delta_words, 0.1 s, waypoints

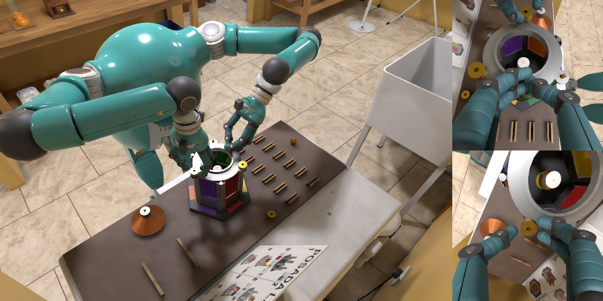R -84 587 475, 0 100 0, 97 0 -26, 26, tips 0 -22 146, 12 21 147, -12 21 147. L 11 593 563, -51 74 -43, -64 0 77, 0, tips 0 2 144, 12 -2 146, -12 -3 145. Base. Camera 777, 0 74 67, 100 0 0

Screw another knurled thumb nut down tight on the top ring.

R right 1 ccw 16 open 1t500501500i500500500m500500500 L down 5 tipaway 1t500491495i500508496m500507497 B500500500
